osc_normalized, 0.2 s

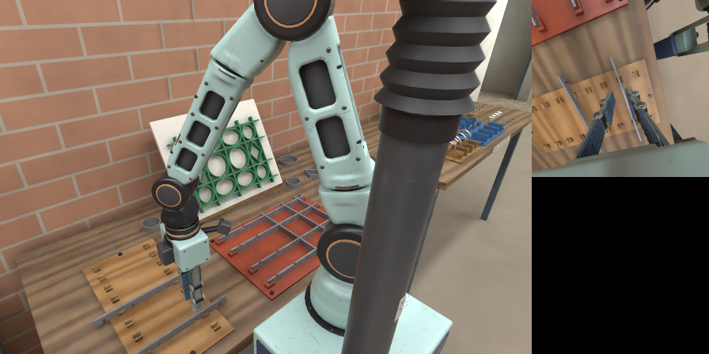R 296 171 80, 1 -1 -100, -100 7 -1, 27. Base. Camera -186 391 650, 66 -59 -48, -67 -75 0

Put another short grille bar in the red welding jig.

[-0.015, 0.137, -0.057, 0.004, -0.006, 0.082, 0.61, 0.000, 0.000, 0.000]
